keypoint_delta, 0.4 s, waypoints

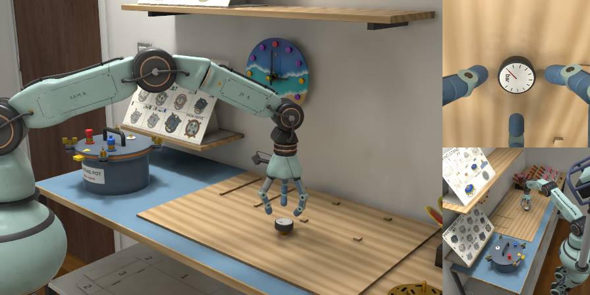R 161 572 1329, -1 100 -1, 93 1 37, 65, tips 0 -40 146, 35 20 147, -35 20 147. Base. Camera 658, 0 29 96, 100 0 0

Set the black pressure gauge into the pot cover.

R502544496498501500506499504t500500500i500500500m500500500 B500500500
